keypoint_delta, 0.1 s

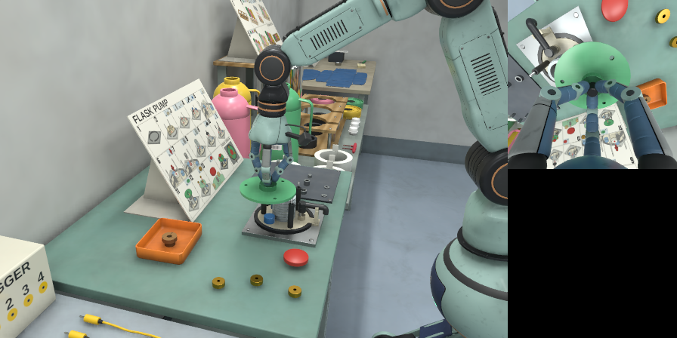R 39 417 882, -2 100 0, -95 -1 -33, 10, tips 0 -13 146, 12 6 146, -11 6 146. Base. Camera 568, 1 41 91, 100 -1 0

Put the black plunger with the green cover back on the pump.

R528486536493500498512500504t500515492i480488487m520489487 B500500500
